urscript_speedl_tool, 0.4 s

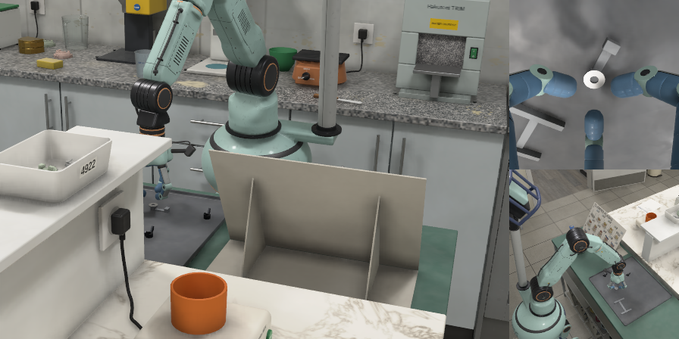R -222 701 1680, 0 100 0, -35 0 -94, 33, tips 0 -25 132, 21 12 132, -21 12 133. Base. Camera 741, 1 35 94, 100 -3 0

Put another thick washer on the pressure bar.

speedl(in_tool([0.000, 0.000, 0.035, 0.00, 0.00, 0.00]), a=5)
rq_move(196)
set_thumb([0.000, 0.000, 0.000])
set_index([0.000, 0.000, 0.000])
set_middle([0.000, 0.000, 0.000])
set_base([0.000, 0.000, 0.000])
